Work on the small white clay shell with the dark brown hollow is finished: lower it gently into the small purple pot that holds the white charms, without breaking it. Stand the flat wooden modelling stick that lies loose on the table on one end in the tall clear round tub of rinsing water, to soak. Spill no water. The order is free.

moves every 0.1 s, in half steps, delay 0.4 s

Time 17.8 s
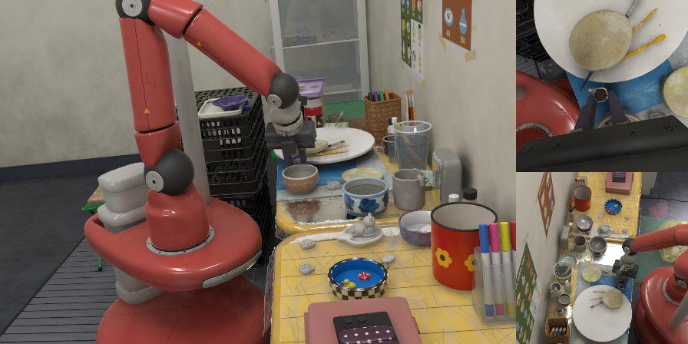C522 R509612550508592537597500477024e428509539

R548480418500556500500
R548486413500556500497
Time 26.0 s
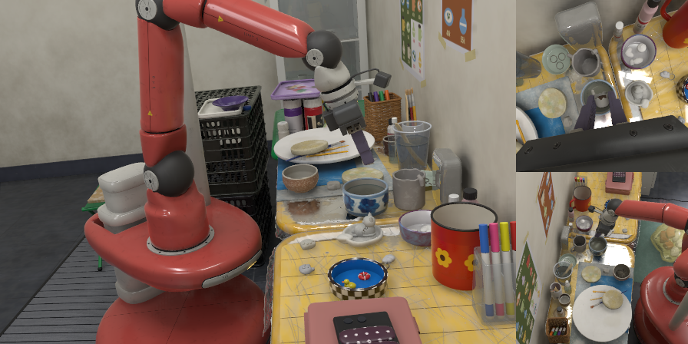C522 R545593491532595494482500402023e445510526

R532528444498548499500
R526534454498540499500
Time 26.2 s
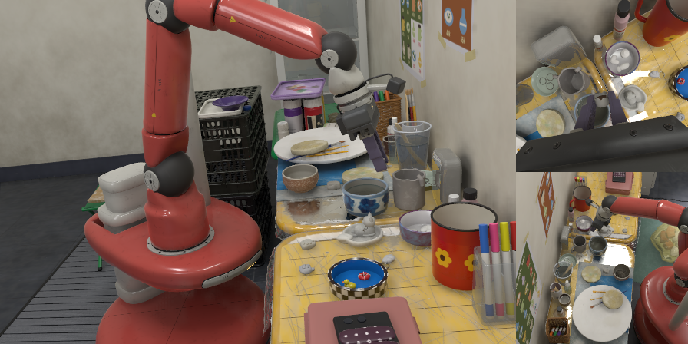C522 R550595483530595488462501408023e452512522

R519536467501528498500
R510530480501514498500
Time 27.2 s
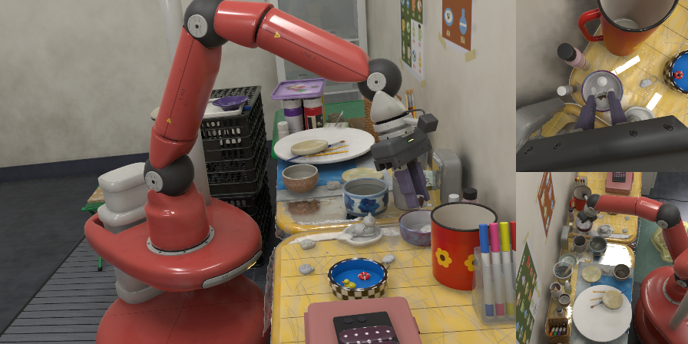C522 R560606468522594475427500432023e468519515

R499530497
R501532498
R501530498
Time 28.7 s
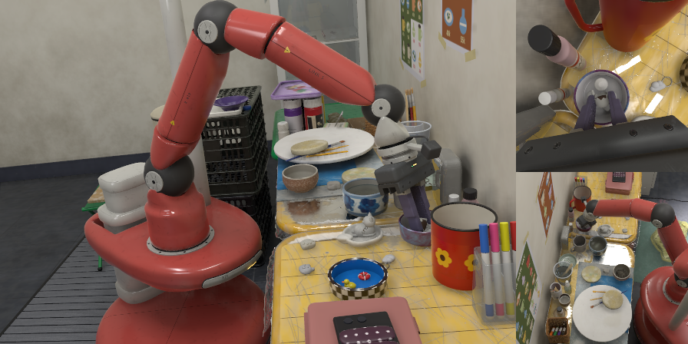C522 R561617467522594476427500432023e472522513

hold
R497496501
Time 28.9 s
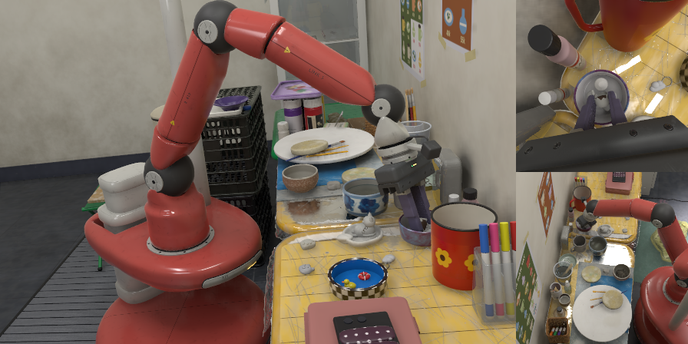C522 R561617467522594475427499432033e472522513

R495486502
R494472504
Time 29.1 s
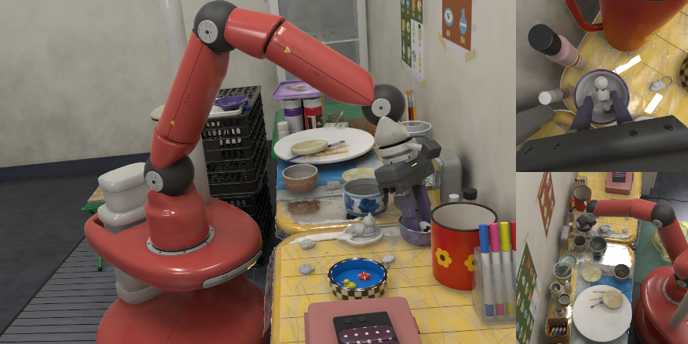C522 R561617467522594475427499432033e472522513

R494460504
R486448508502500501513
R479436511
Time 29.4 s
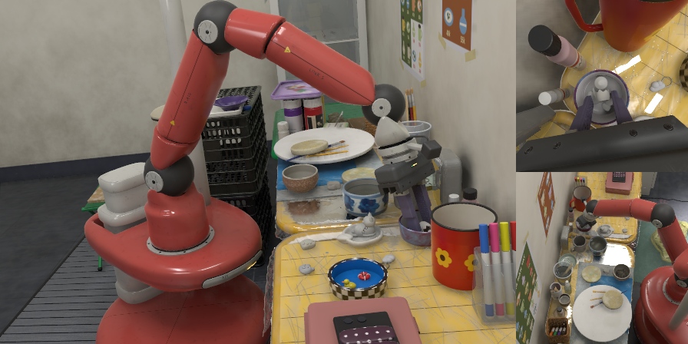C522 R561617467522594475427499432033e472521513

R473434515501500498518
R468444516
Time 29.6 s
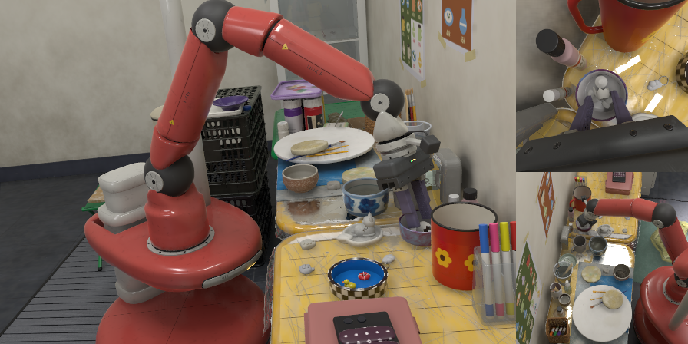C522 R560613467522594475427499432033e470520514

R469460514
R476478512
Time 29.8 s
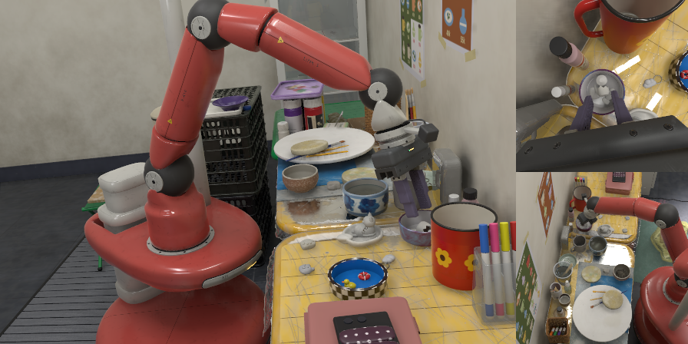C522 R559607468522595476427500432043e466518516

R484492509
hold
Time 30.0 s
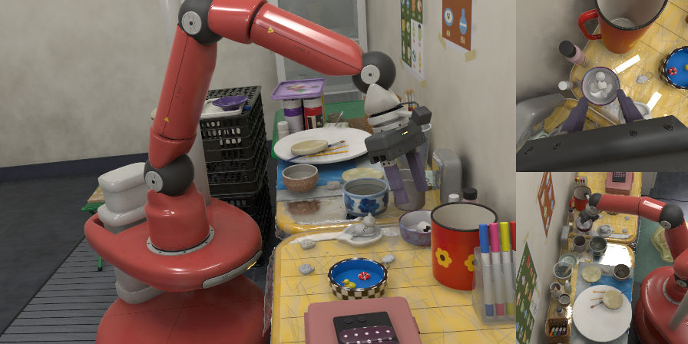C522 R556600470523594476427500432054e461516518

hold
R498500499
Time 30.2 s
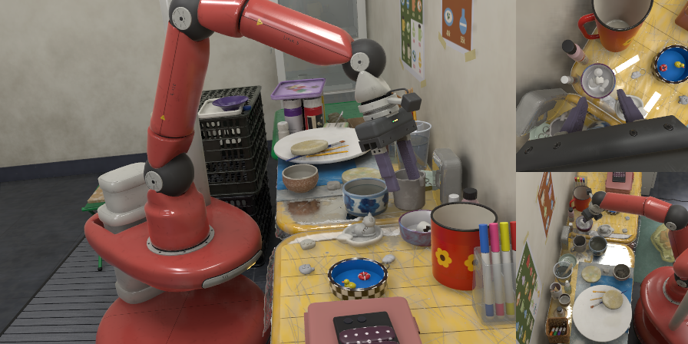C522 R553596471523594476427500432054e458514520

hold
hold
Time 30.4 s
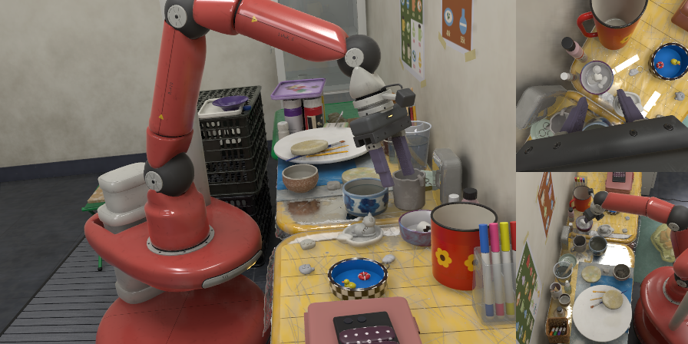C522 R551595472523594476427500432054e458514520

hold
hold
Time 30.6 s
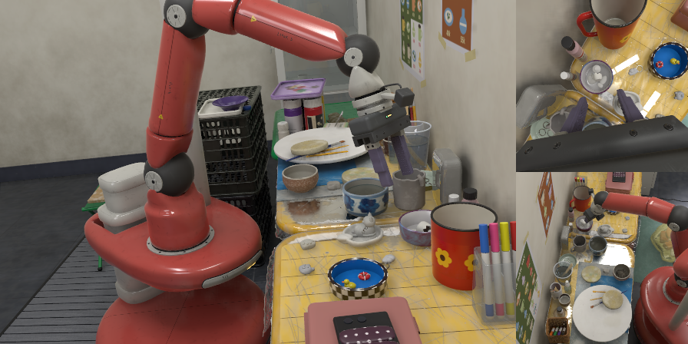C522 R552595472522594476427500432054e458514520

hold
hold
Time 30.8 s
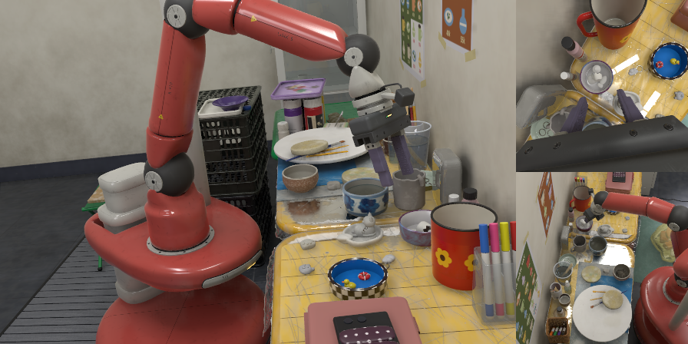C522 R552595472522594476427500432054e458514520

hold
hold
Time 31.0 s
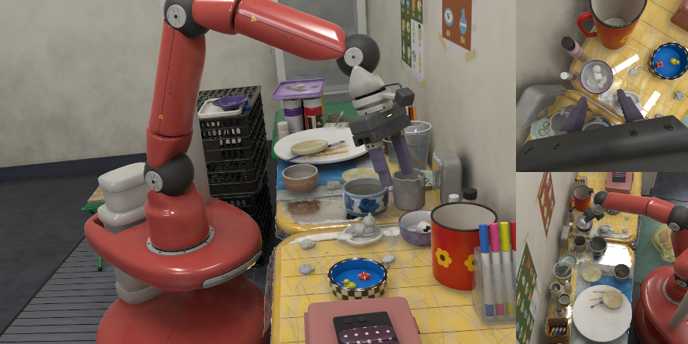C522 R552595472522594476427500432054e458514520

hold
hold
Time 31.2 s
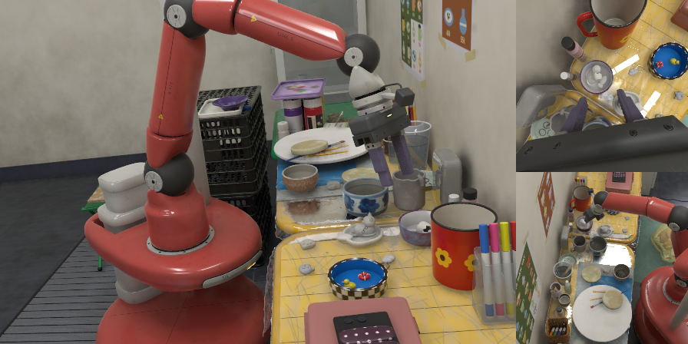C522 R552595472522594476427500432054e458514520

done
